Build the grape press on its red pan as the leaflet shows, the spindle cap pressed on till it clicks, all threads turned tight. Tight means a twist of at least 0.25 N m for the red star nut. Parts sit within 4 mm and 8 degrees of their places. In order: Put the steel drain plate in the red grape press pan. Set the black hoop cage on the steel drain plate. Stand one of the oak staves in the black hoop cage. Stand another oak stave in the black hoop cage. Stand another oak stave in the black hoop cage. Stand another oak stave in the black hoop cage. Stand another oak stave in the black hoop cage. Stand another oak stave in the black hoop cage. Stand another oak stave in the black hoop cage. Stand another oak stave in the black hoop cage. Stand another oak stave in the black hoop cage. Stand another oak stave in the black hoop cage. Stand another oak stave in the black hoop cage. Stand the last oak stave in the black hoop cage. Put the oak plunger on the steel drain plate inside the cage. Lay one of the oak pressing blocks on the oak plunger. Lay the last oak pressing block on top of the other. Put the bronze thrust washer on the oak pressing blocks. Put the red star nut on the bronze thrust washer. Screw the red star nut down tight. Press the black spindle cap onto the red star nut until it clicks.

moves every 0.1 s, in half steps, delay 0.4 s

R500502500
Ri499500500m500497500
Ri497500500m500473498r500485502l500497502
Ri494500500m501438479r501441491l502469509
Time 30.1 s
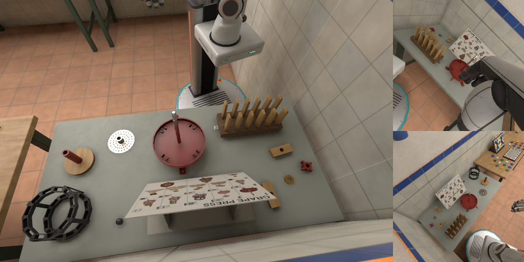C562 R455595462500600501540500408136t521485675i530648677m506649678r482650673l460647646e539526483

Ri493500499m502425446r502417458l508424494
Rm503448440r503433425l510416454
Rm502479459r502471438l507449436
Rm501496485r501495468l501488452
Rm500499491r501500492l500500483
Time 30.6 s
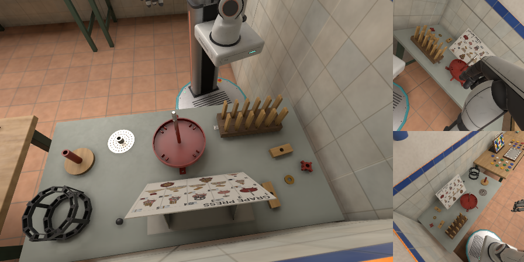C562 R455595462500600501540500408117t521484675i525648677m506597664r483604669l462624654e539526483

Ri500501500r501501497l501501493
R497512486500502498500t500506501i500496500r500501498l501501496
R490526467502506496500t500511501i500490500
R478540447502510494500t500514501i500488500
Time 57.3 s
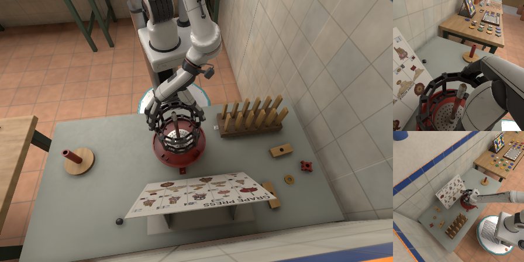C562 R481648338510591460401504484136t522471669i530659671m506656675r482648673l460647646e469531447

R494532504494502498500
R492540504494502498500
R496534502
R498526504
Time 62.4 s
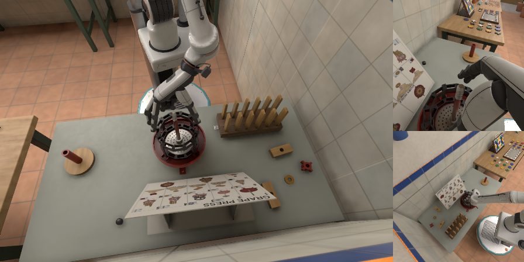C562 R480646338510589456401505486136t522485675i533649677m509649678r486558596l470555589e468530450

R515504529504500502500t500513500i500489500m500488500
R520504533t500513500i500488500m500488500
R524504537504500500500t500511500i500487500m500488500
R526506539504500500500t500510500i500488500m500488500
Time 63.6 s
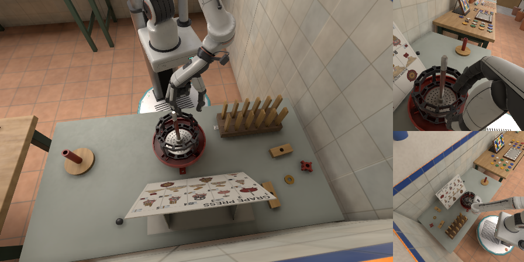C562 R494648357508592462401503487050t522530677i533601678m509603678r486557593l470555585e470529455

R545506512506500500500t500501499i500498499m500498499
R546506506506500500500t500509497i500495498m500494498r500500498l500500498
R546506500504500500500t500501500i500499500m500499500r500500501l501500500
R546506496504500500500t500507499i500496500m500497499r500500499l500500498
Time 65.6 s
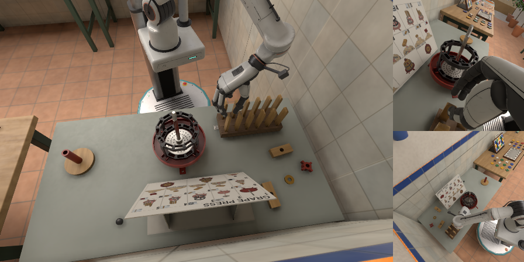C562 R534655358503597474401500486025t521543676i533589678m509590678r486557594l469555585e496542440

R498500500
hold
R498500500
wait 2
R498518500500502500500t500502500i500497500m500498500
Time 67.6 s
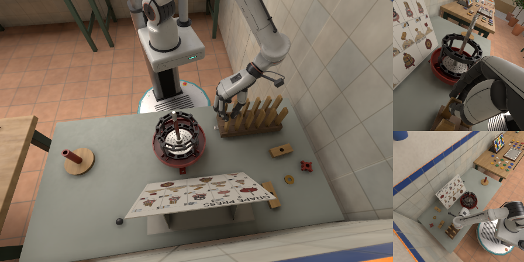C562 R534663357503597474401500487006t522552676i533579678m509580678r486557590l470556582e498545437

R488404499
R480402497r499501496l500501497
R466408496
R450414496r499501497l500501497
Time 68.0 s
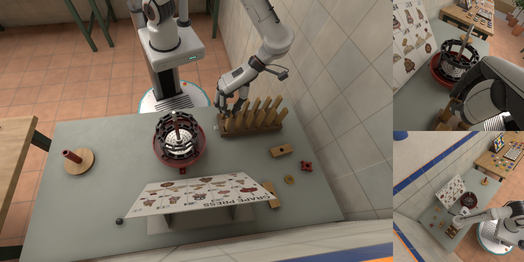C562 R534653357503597474401500487006t522552676i533579678m509580678r486557586l470557577e495542440

R432428495
R420444492t503525490r500502499
R408462490
R400478489
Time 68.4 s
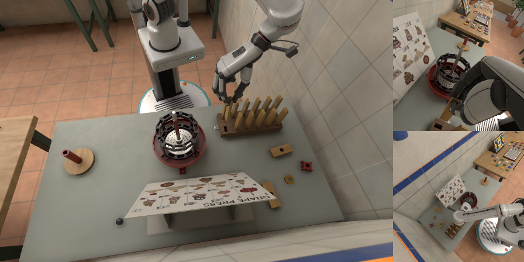C562 R528630357504597474401500487006t522552676i533579678m509580678r486558581l469559574e483534448

R396486487r500502499
R399490485
R399490481
R399490475
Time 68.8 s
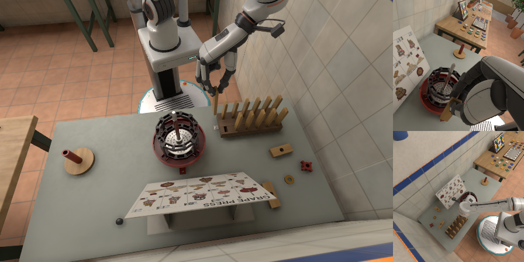C562 R510618355504597474401501487005t522552676i533579678m509580678r486560580l469559572e471529455

R401490467
R406492462
R412492454
R422492448
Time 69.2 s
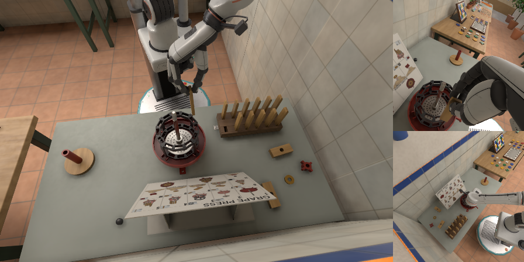C562 R488615352504597475401501487005t522552676i533579678m509580678r486561579l469559572e463527461

R438494449
R458496456
R479500473
hold
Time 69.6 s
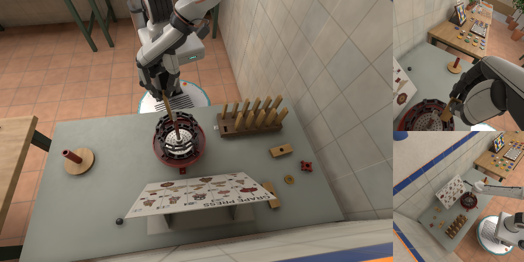C562 R469613343504597475401501487005t522552676i533579678m509580678r486561579l469559572e461527460

hold
hold
hold
hold
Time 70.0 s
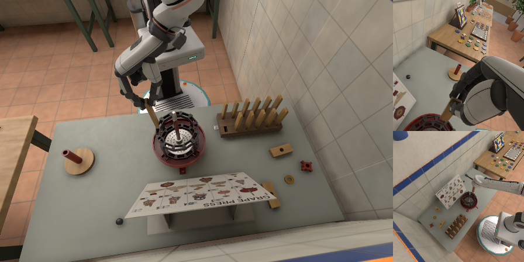C562 R461612336503597475401500487005t522552676i533579678m509580678r486561579l469559572e461528457

hold
R502502500
hold
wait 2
R500516504500504504500
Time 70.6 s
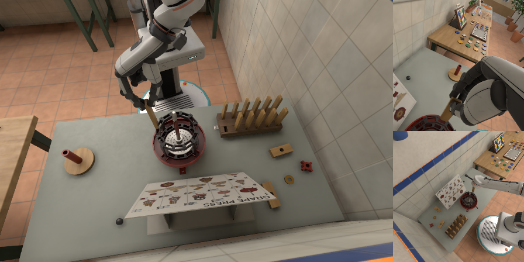C562 R461612336503597474401500487005t522552676i533579678m509580678r486561579l469559572e461528457

R500534504498508508500
R502548504
R500554502500502502500
R498552502
R498550502
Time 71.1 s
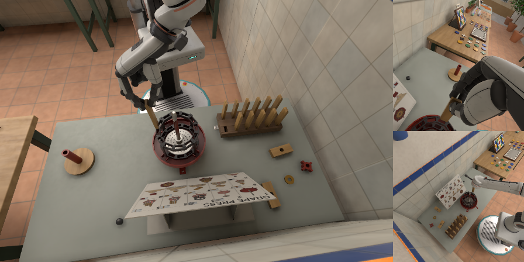C562 R461614336500597474401498489005t522552676i533579678m509580678r486561579l469559572e462528455

R498564502
R500582500
R498592502
R498586502
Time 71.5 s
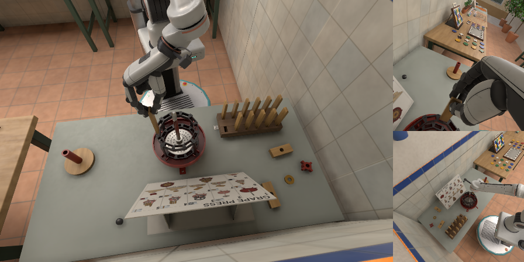C562 R461625336498596474401496491005t522552676i533579678m509580678r486561579l469559572e463529451

R498572502
R500554502
R500530502
hold
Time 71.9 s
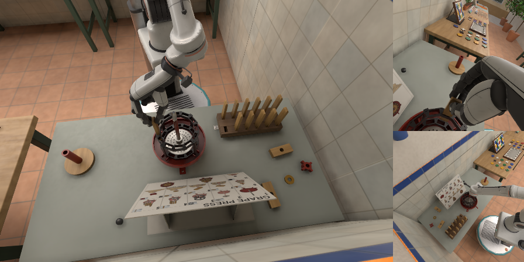C562 R461642336498597474400496491005t522552676i533579678m509580678r486561579l469559572e466532444

hold
hold
hold
Rt501513496i499493497m499494497
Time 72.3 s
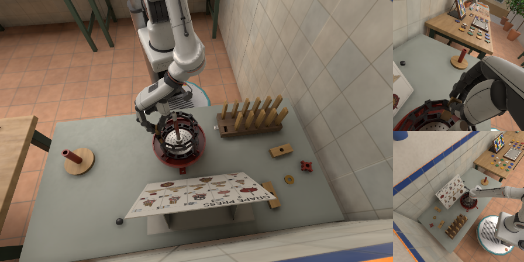C562 R461652336498596474401496491005t522553676i533579678m509580678r486561579l469559572e467533440

R500502500t500501500i500499500m500499500
Rt500499500i500501500m500501500
Rt500499500i500502500m500502500
R498504502t500499500i500502500m500502500
Rt500498500i500503500m500503500
R500500500t500492500i500508500m500507500r500498505l501498505
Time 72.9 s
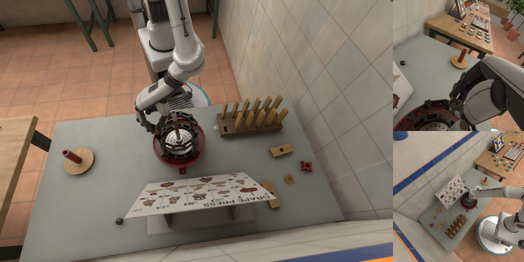C562 R461652336498596474401496491008t522551676i534580678m509580678r486561579l469559572e467533440

R500482500t500493500l500498504
R500460502t500496500r500497509l501498508
R504452508r500499506l500499505
R509460518m500501500r499500505l500499503
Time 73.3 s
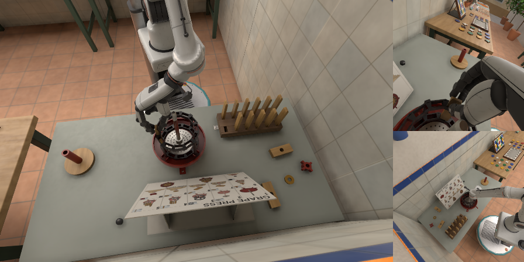C562 R461652336498596474401496491013t521549676i534583678m509584678r486561579l469559572e467533440

R522476545r500500503l500500502
R535492572500500498500r500500503l501500502
R546506586500498498500l501500502
R550514588r500499502l501500502
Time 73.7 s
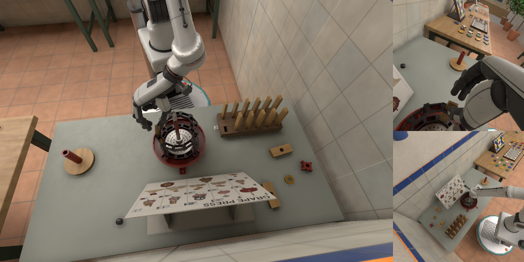C562 R461644337498596474400496491025t521543676i534589678m509589678r486558589l469556580e466531446

R560520583l500500502
R573522575502500498500r500499501l500499502
R583524562502498496500
R592522552
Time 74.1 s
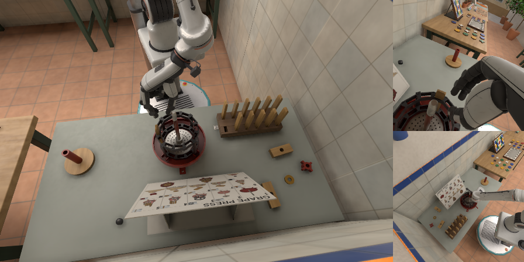C562 R470642353499596473401496490025t521543676i534589678m509590678r486558592l470556583e464528457

R596522541504498496500
R599524531
R603524523502498496500
R605522517
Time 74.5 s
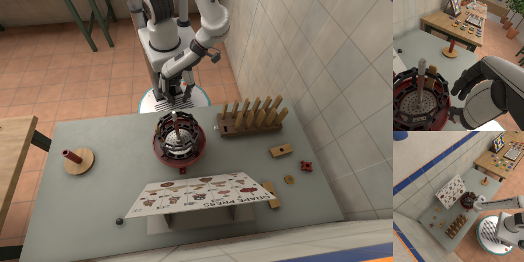C562 R486646367500596472401497489025t521543676i534589678m509590678r486557594l469555585e467528459

R604520511502496496500
R602520507
R590518504
R568516501500498496500
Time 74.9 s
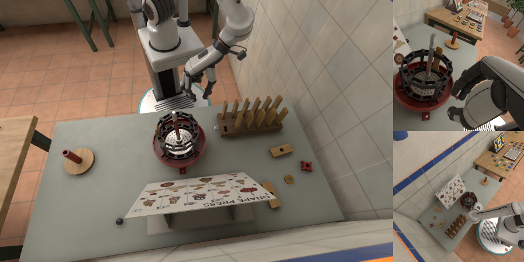C562 R508650374501596473401498489025t521543676i534589678m509590678r486557594l469555585e479531453

R540510500
hold
R502502498
hold
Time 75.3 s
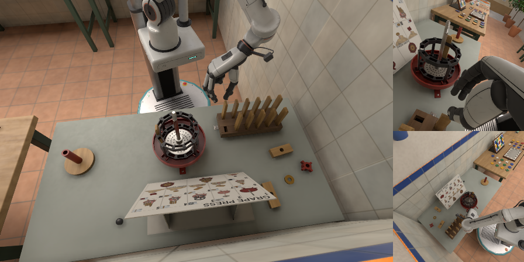C562 R528654375502596474401498488025t521543676i534589678m509590678r486557594l469555585e490537449

R500504500t500501500i500498500m500498500
R498516500t500504500i500495500m500495500
R496530500502498498500t500504500i500495500m500495500
R496540500t500504500i500494500m500495500
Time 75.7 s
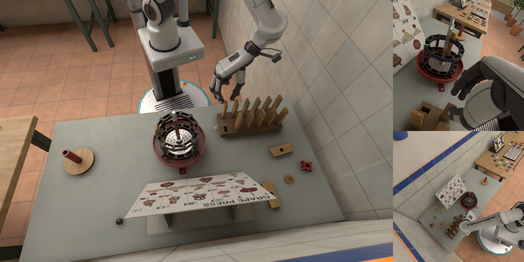C562 R532654375503596473401500487025t521543676i534589678m509590678r486557594l469555585e491537448

R496540500t500504500i500495500m500495500
R498526500500500500500t500504500i500494500m500495500
R498510500t500504500i500494500m500495500
Rt500499500i500496500m500495500
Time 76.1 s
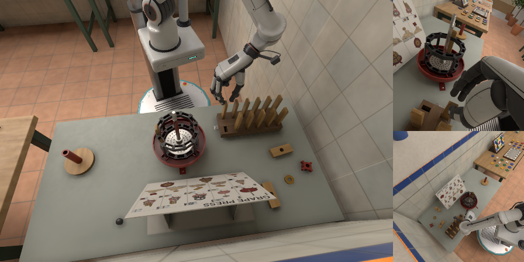C562 R532659375504597474401501486017t522547676i534584678m509585678r486557594l469555585e493538447

Rt500508498i499496498m500497498r500500499l501500499
R500502500t502519494i498493497m499494496r500500496l501501496
Rt503529489i497489495m499490494
R500500500t503527490i497488495m499488494r500500496l501501496
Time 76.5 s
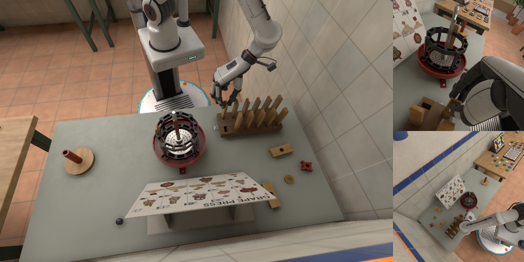C562 R532663375504597474401501486009t522549677i534578679m509580679r486557594l469555585e494539446

R498480500i497486494m499487494r500500496l501501496
R498456500r500500496
R498428498i497486495r500501496l500501497
R494410494m500488494r500501496l500501497
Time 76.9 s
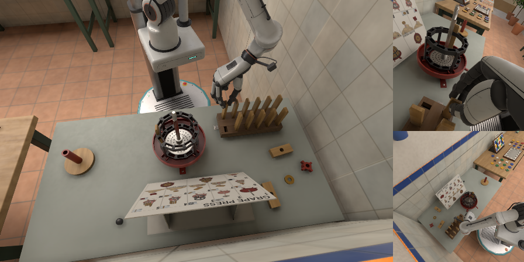C562 R532663374504597475401501486006t522552676i534578678m509579678r486557590l470556581e494539446

R483404483500496500500
R471406471500492500500r499501496l500501497
R456416456500490500500
R446432445500488502500
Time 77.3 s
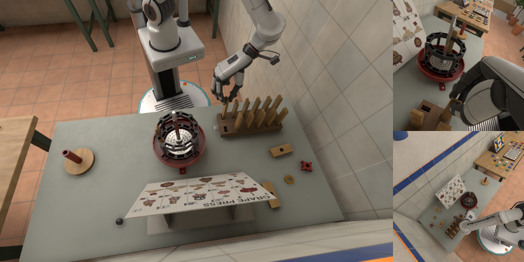C562 R531651374504597474401501486006t521551676i534578678m508579678r486557585l470557577e488535450

R437446435500486502500r500502499l500501499
R433458429498484500500
R429466427498484500500
R425472426498484502500r499502499
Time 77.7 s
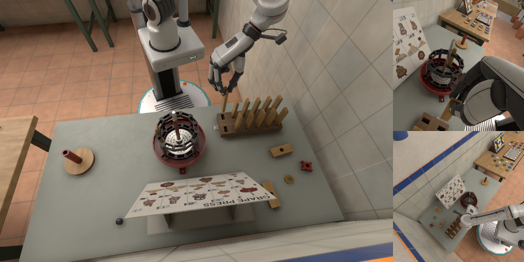C562 R524632367506597475402501480006t521551676i534578678m509579677r486558581l469559573e477531454

R423474426498482502500
R423474426496482500500
R421474430496482500500
R417474434496482502500
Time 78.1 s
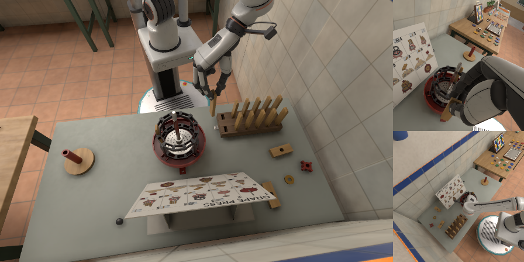C562 R510622352509597477405502468005t521551676i534578678m509579677r486560580l469560573e469529456

R413474440498482500500
R412474446498482500500
R408476462496484502500
R405480478496484502500
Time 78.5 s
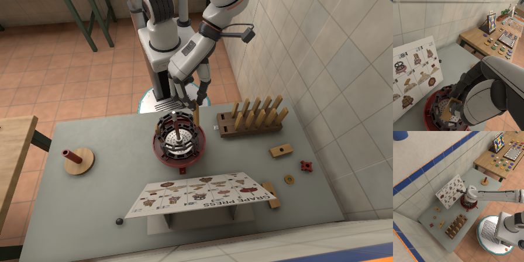C562 R493617337513597478411502455005t521551676i534578678m509579677r485561579l469560572e464528457

R424496492496488500500
R446512497498492500500
R472516501
hold
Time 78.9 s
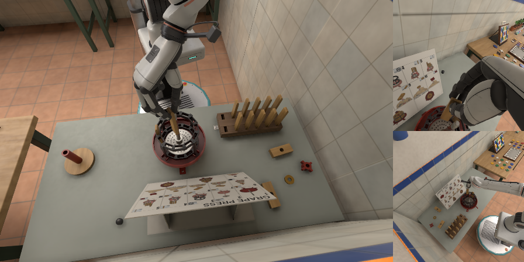C562 R474611327515597480418501443005t521551676i534578678m509579677r485561579l469560572e459527460

hold
hold
R500526502496506502500
R502548504494510504500
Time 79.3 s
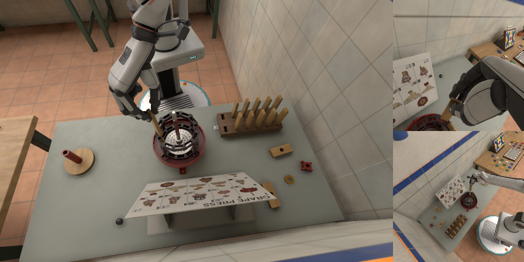C562 R464612326517597481421502439005t521551676i534578678m509579677r485561579l469560572e458527462

R502556504496508504500
R500548502
R500546502
R500550502
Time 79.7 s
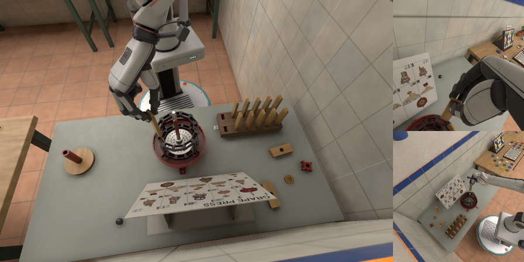C562 R464615327515596478419499441005t521551676i534578678m509579677r485561579l469560572e459527461

R498568502
R498584502
R498588502
R498580500
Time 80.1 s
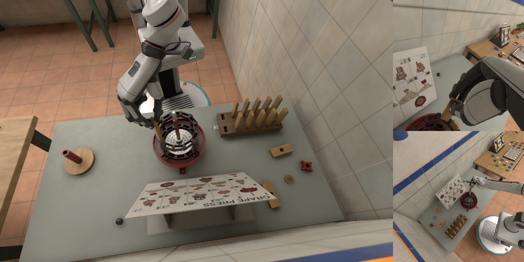C562 R464626327513596477418498443005t521551676i534578678m509579677r485561579l469560572e460528457

R500568500
R500552502
R500528502
hold
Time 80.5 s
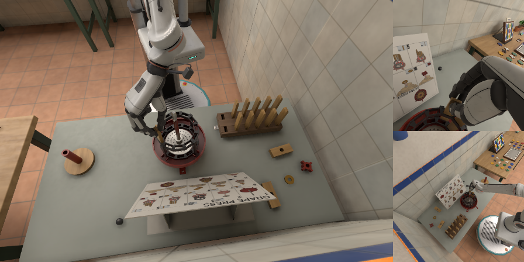C562 R464643327514596477418498443006t521551676i534578678m509579677r485561579l469560572e461530449

hold
Rt502520493i498490496m499491496
R500504502t501507498i499496499m500497499
Rt500499500i500501500m500501500
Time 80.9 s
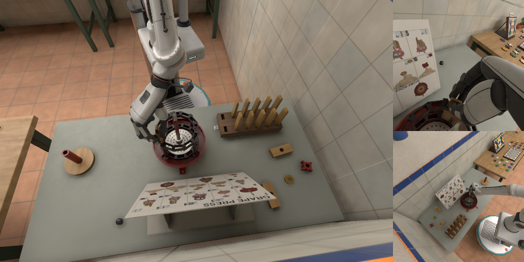C562 R464652327514596477418498443006t521551676i534578678m509579677r485561579l469560572e462531445

Rt500499500i500501500m500501500
Rt500499500i500502500m500502500
Rt500498500i500502500m500502500
R498498500t500495500i500507500m500507500r500499502l500499502
R500478500t500492500i500510500m500508500l500500504
R500450500t500496500i500508500r500497508l500498505
R506422498i500503500r500498505l502497508
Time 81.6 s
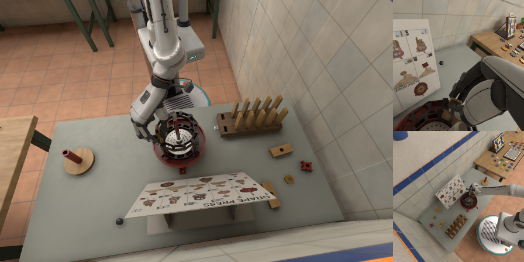C562 R464652327513596477418498443011t521549676i534580679m509581678r485561579l469560572e462531445

R514406497500502498500r501496506
R536412494500504498500r501498505l501498504
R559432489502508500500l500500502
R583468484502512500500r500500503l500500502
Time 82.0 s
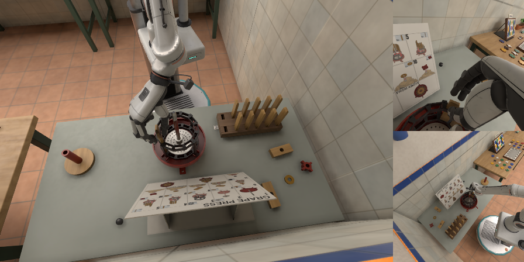C562 R464647327513596477418497443025t521542676i534589678m509589678r485559583l468559576e462530448

R599504485502512500500r499501502
R607526489500514500500r499501502
R608536499500514500500
R606540513500514500500
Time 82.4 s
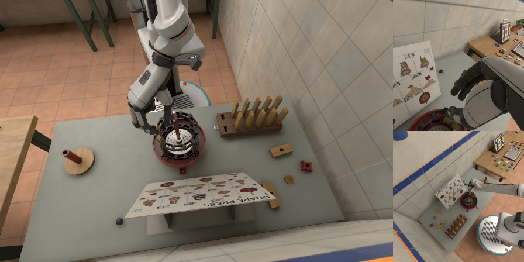C562 R474627325513596476415498447025t521543676i534589678m509589678r487556591l469556583e463529451

R601540525500516498500
R598540537500516498500
R592540546500514498500
R589540556502514498500
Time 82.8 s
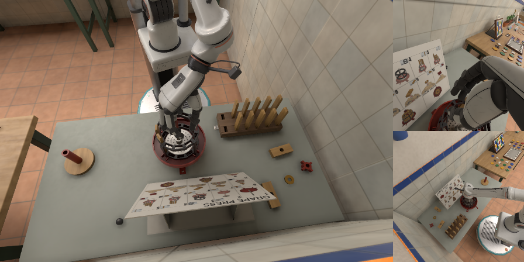C562 R496633323509596475410497457025t521543676i534589678m509589678r486557593l469556584e474534441

R583540562502514498500
R581538566502514498500
R577538570502514498500
R573536573502514498500
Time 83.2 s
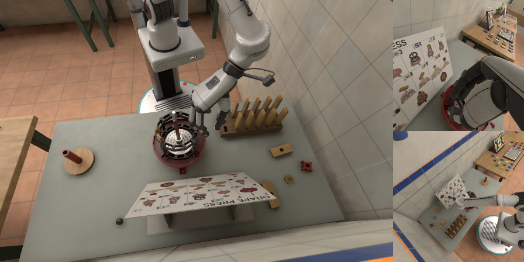C562 R517641332506596473405498468025t521543676i534589678m509589678r486557593l469556584e486539437

R569536575502514498500
R557530567502510498500
R544524552502508498500
R521514527
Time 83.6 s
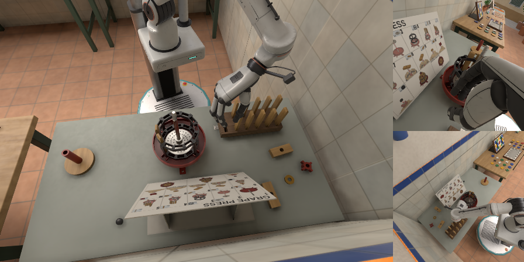C562 R535649346504596473402498479025t521543676i534589678m509589678r486557593l469556584e497544437

hold
hold
hold
hold
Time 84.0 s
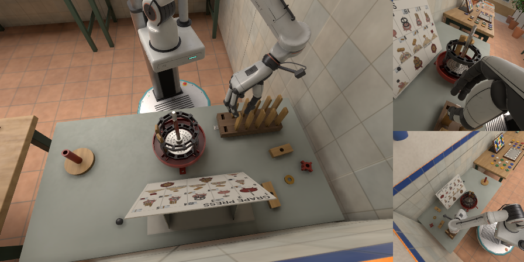C562 R547654359502596473401498487025t521543676i534589678m509589678r486557593l469556584e503548438

hold
hold
R498500500
hold
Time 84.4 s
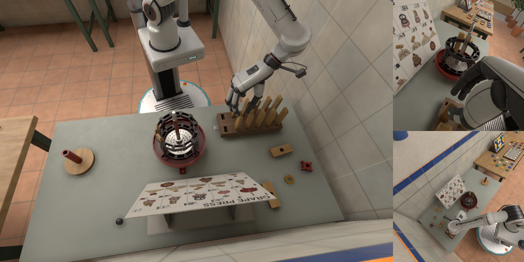C562 R547655359502596473401499487025t521543676i534589678m509589678r486557593l469556584e503548438

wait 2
R496516502t500504500i500494500m500495500
R496532502500502498500
R496540502t500504500i500493499m500495500
R496536502t500504500i500493499m500495500
R498524502t500504500i500494500m500495500
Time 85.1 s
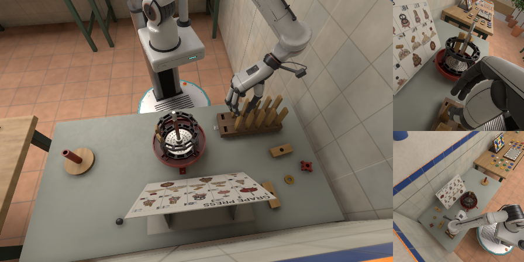C562 R546656359503596474401499487023t521544676i534588679m509588678r486557593l469556584e503548438

Rt500504500i500496500m500494500
Rt500499500i499500500m500494500
R498502500t500506498i499497498m499497498l501500500
Rt501517494i498492497m499495496r500501497l501500497
